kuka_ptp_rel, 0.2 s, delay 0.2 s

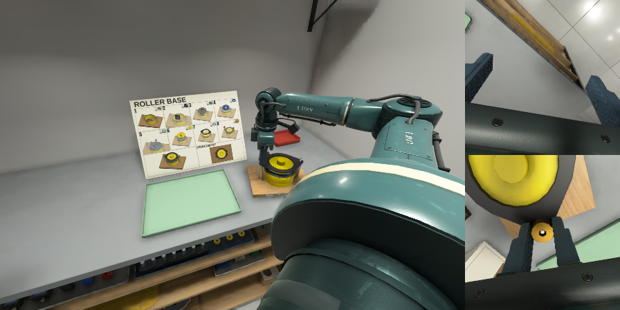R joints 24 93 -28 98 -88 87 150, 364 -526 111, 0 0 -100, -59 81 0, 24. L joints 104 25 -70 89 -77 115 -111, 443 98 324, 0 0 -100, 0 100 0, 110. Torso joints 350. Base. Head -48 35. Camera 89 -65 495, 55 -61 -57, -74 -67 0

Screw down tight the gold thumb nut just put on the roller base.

R: PTP_REL {A1 0.06, A2 -0.08, A3 0.09, A4 -0.06, A5 -0.03, A6 0.26, A7 0.33}
R: GRIP(38.6)
